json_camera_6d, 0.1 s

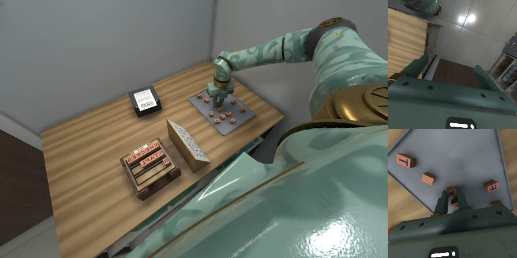R 115 -122 728, 0 56 83, 96 -23 16, 21. L -520 260 80, 0 56 83, -76 53 -36, 110. Base. Head -40 56. Camera 559, 0 -56 -83
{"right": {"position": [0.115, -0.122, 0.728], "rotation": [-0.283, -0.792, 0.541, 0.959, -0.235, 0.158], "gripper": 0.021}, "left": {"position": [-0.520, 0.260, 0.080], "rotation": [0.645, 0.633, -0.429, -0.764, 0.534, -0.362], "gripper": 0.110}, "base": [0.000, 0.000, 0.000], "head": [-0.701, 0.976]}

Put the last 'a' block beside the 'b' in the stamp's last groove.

{"right": {"position": [0.115, -0.128, 0.719], "rotation": [-0.283, -0.792, 0.540, 0.959, -0.235, 0.158], "gripper": 0.000}, "left": {"position": [-0.520, 0.260, 0.080], "rotation": [0.645, 0.633, -0.428, -0.764, 0.534, -0.362], "gripper": 0.110}, "base": [0.000, 0.000, 0.000], "head": [-0.701, 0.976]}
